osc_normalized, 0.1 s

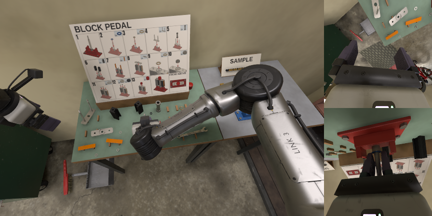R 474 19 62, 71 0 -70, 0 100 0, 19. L 477 332 201, 13 -11 -99, -65 -76 0, 94. Base. Head -8 60. Camera 226 -10 602, 49 -7 -87, -14 -99 0

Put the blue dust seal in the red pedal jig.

[0.000, 0.000, 0.000, 0.000, 0.000, 0.000, 0.27, 0.000, 0.000, 0.000, 0.000, 0.000, 0.000, -1.00, 0.000, 0.000, 0.000, 0.000, 0.000]
